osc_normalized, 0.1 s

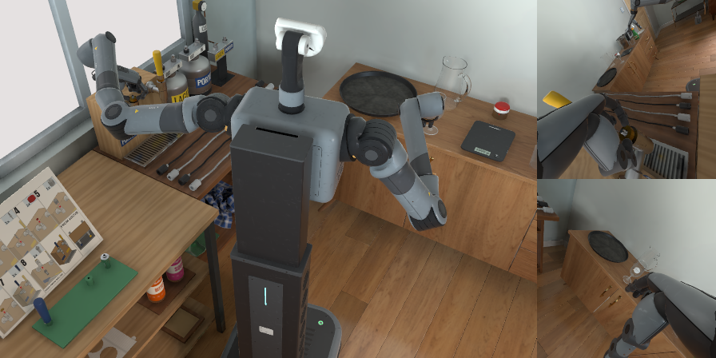R 511 -325 212, 0 0 -100, 100 0 0, 96, tips 17 -13 122, 29 106 123, 6 107 125, -18 107 121. L 306 654 275, 0 0 -100, -59 81 0, 10, tips 17 -27 107, 25 -63 108, 6 -45 63, -13 -42 57. Base. Camera -1064 -321 1395, 69 24 -68, 32 -95 -1

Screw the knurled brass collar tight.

[0.000, 0.000, 0.000, 0.000, 0.000, 0.000, -1.00, 0.000, 0.000, 0.000, 0.000, 0.000, 0.000, 0.000, 0.000, 0.000, 0.000, 0.000, 0.000, -0.002, 0.001, -0.001, 0.001, -0.006, -0.022, 1.00, 0.000, 0.000, 0.000, 0.000, 0.000, 0.000, 0.000, 0.000, 0.000, 0.000, 0.000, 0.000, 0.000, 0.000, 0.000]
